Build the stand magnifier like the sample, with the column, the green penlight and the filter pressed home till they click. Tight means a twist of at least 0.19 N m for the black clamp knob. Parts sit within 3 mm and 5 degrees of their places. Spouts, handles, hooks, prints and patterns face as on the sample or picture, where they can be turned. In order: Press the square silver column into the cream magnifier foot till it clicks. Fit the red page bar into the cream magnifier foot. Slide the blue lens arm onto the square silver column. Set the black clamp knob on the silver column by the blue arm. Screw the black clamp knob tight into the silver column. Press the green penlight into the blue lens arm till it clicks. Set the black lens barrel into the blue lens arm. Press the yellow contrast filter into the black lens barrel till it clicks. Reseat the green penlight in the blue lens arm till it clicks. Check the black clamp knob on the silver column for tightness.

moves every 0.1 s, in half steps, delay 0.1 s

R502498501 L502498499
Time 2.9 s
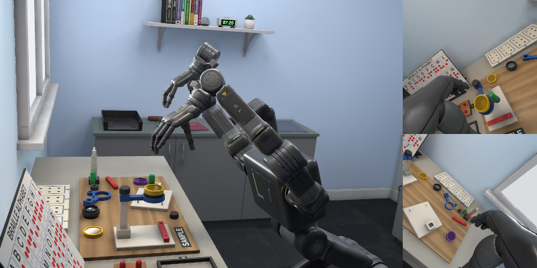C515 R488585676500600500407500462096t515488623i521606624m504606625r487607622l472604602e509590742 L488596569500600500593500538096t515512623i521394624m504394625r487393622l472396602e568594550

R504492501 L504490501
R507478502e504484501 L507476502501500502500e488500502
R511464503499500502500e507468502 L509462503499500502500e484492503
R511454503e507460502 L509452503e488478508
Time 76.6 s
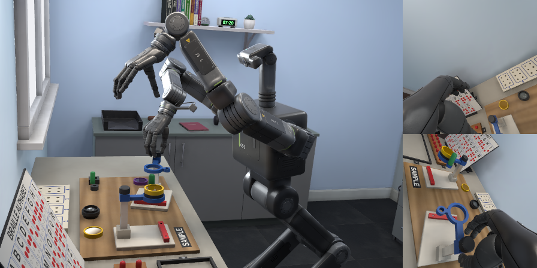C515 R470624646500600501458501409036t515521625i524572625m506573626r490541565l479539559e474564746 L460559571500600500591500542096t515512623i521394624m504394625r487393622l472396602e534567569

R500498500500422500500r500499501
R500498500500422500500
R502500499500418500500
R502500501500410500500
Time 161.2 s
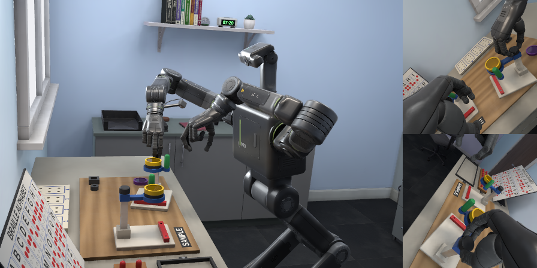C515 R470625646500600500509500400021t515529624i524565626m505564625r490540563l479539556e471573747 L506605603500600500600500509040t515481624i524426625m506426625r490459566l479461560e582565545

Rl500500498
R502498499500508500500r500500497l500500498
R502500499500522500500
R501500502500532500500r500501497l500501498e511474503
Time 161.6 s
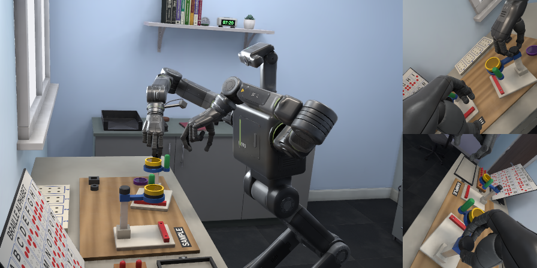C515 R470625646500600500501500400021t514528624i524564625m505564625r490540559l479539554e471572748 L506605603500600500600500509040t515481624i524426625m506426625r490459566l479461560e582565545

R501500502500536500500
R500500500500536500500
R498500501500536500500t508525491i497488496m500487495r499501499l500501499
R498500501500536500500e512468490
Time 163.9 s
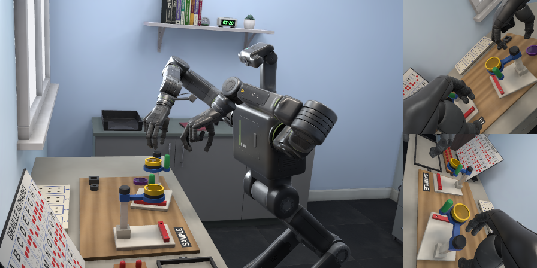C515 R470614652500600499453499412056t514511624i524582625m506583625r490541562l479539556e481558755 L506605603500600500600500509040t515481624i524426625m506426625r490459566l479461560e582565545

R502462575502532499500
R502464575502532499500l501500502
R503472560502526499500
R503478543502518499500r500500501
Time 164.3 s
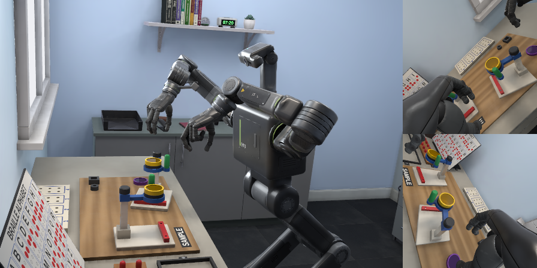C515 R470606668500600499433500425060t514509624i524584625m506584625r490540565l479539559e488560767 L507605603500600500600500509040t515481624i524426625m506426625r490459566l479461560e582565545

R501488523502510499500
Rt501500501
hold
hold
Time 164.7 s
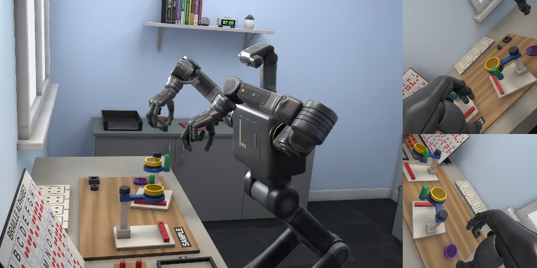C515 R471604672500600500429500430060t515509624i524584625m506584625r490540566l479539560e489560769 L507605603500600500600500509040t515481624i524426625m506426625r490459566l479461560e582565545

hold
hold
hold
hold
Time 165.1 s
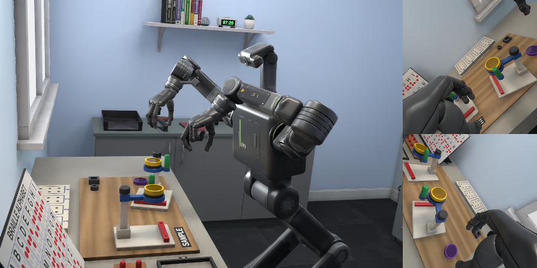C515 R471604672500600500429500430060t515509625i524584625m506584625r490540566l479539560e489560768 L507605603500600500600500509040t515481624i524426625m506426625r490459566l479461560e582565545

hold
hold
hold
hold
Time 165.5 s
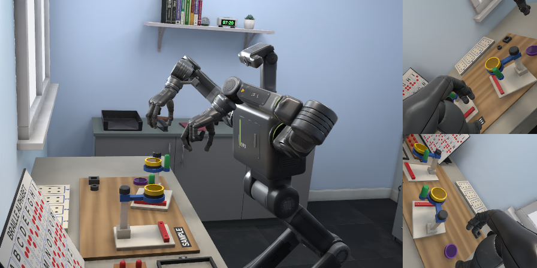C515 R471604672500600500429500430060t515509625i524584625m506584625r490540566l479539560e489560768 L507605603500600500600500509040t515481624i524426625m506426625r490459566l479461560e582565545

done
